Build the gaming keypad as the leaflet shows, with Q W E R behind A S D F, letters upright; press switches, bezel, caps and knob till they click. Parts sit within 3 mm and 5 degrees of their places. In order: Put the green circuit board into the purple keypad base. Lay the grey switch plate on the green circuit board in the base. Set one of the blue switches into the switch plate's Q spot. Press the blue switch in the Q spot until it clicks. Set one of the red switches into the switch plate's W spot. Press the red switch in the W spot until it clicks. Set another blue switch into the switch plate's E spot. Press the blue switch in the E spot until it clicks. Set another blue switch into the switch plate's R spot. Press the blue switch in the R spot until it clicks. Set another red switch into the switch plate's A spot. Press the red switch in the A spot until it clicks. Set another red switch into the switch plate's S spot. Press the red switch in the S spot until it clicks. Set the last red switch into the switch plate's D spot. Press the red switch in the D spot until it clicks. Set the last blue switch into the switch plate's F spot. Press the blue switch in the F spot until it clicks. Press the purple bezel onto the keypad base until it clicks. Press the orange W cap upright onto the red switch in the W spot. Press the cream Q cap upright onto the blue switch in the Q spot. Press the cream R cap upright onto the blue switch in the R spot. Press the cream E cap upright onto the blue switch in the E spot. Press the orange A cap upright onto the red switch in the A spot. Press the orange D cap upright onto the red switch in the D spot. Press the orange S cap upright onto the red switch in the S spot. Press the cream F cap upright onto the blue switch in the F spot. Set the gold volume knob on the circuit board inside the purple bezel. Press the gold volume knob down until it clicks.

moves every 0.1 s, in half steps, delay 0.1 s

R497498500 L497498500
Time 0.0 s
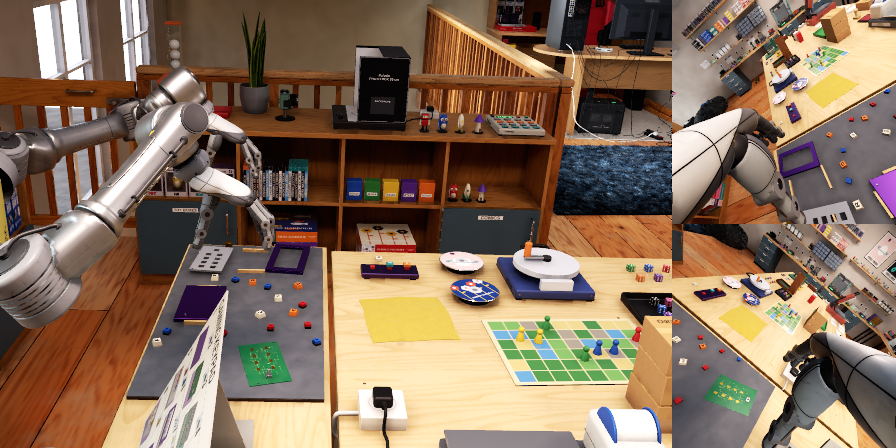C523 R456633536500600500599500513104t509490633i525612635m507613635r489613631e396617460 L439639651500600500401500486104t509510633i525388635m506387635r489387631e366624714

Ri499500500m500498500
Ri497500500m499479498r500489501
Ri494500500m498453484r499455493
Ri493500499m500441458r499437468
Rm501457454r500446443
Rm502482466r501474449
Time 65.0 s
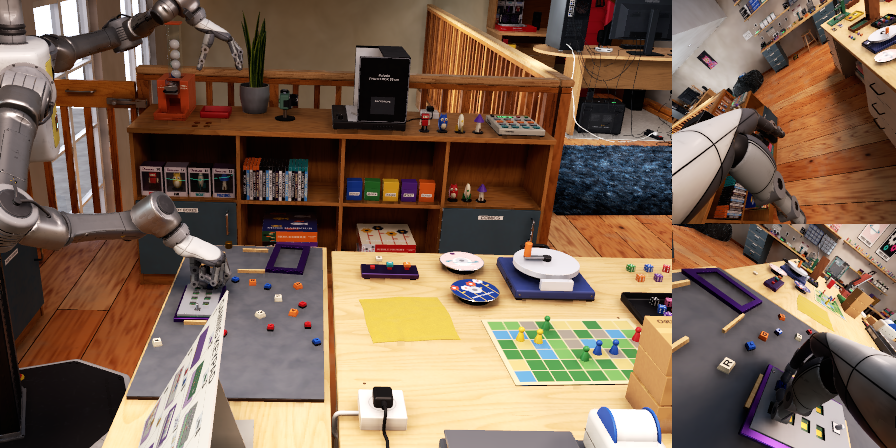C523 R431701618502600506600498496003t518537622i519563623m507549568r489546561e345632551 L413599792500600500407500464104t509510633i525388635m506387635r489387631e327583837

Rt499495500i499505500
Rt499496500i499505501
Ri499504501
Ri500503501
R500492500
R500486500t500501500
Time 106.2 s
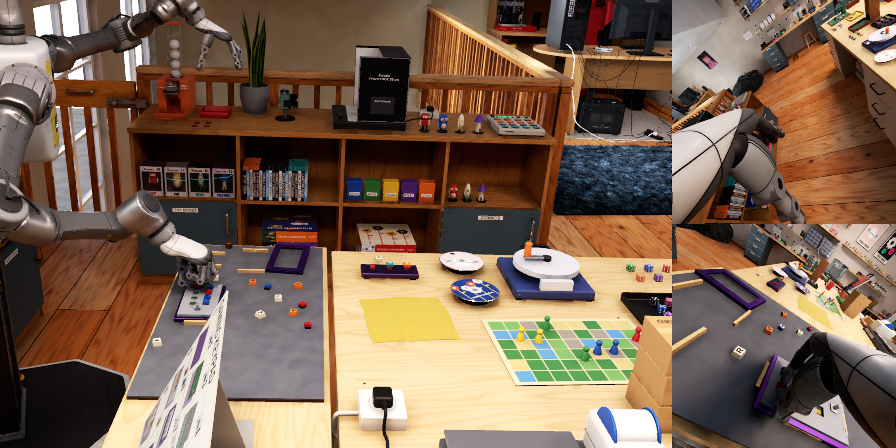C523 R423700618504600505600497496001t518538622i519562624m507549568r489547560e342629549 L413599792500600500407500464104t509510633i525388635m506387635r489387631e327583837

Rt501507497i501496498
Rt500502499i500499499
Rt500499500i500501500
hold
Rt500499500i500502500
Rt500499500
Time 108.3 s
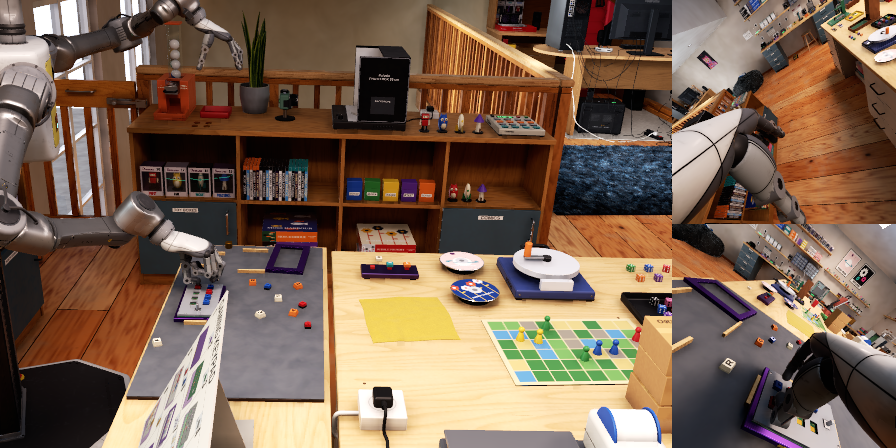C523 R428697618520598500598480496009t517533622i518569624m507547576r489544567e339635551 L413598792500600500407500464104t509510633i525388635m506387635r489387631e327583837

R499524499
R500518500
R503502500
R503488500t499497505
R500488500t499497504
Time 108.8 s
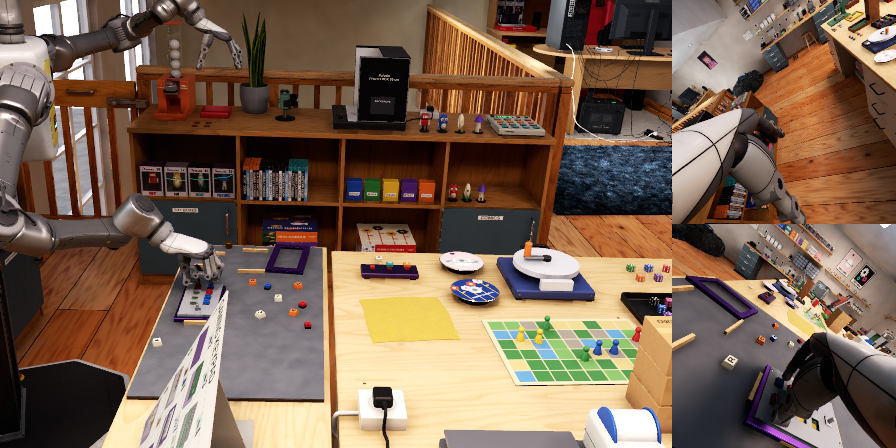C523 R427698618519598500598481497007t517535619i518569624m507547579r489544570e339635551 L413598792500600500407500464104t509510633i525388635m506387635r489387631e327583837

R497492500
Rt500500499
hold
Rr500500501
hold
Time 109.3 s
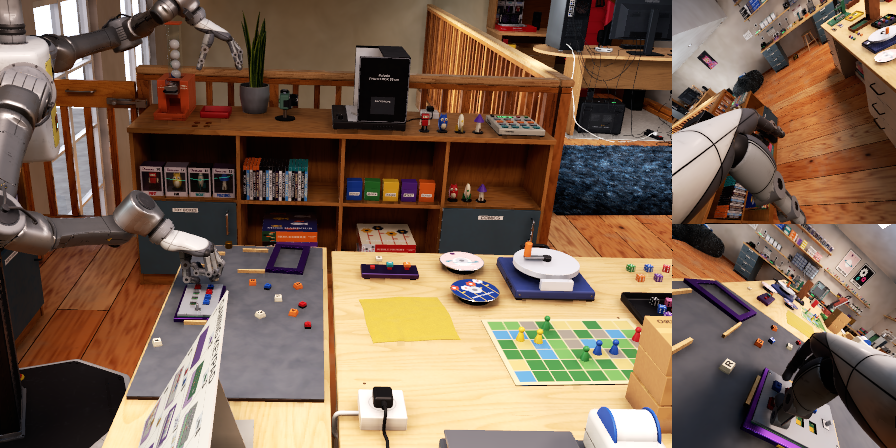C523 R428697618520598500598480496010t517532623i518569624m507547579r489544570e339635551 L413598792500600500407500464104t509510633i525388635m506387635r489387631e327583837

Rt500501500m500500501
hold
hold
R499488499t500497500i500503500
R508476497499504501500t499495500i499504500
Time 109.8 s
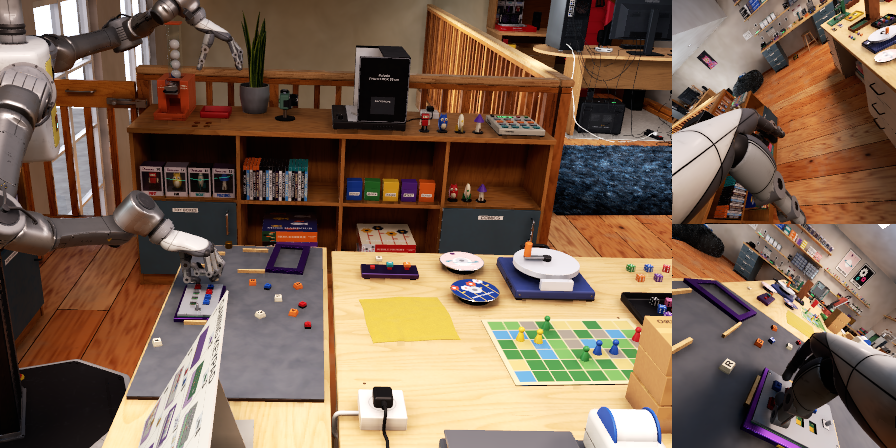C523 R428697618520598500598480496009t517533623i518569624m507547580r489544571e339635551 L413599792500600500407500464104t509510633i525388635m506387635r489387631e327583837

R535472491500512503500e543490504
R565476486500520503500i500502500e561500513
R590482479500528506500
R602488475500534506500
R608492474500536506500
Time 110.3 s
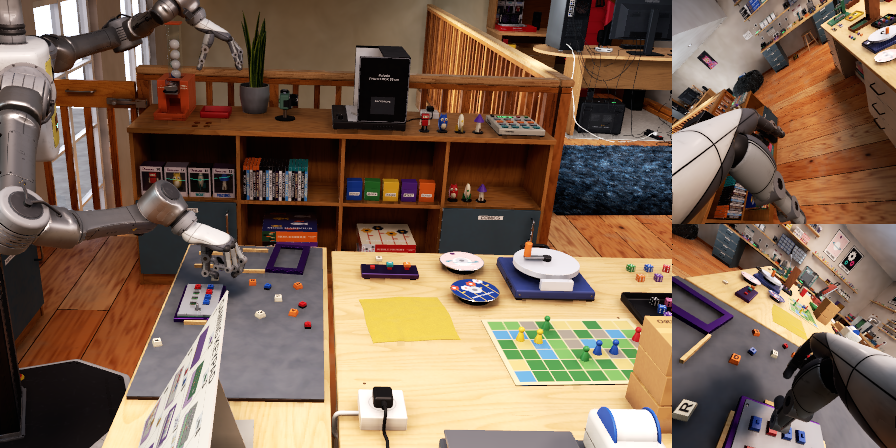C523 R443691614516599497597484480016t516528623i518573624m507547580r489544571e350634553 L414599792500600500407500464104t509510633i525388635m506387635r489387631e327583837

R608496474500534506500e586528552
R608500474500534506500e586524557
R605506474502534504500e585526564
R601512476502532504500
R591518478502530504500
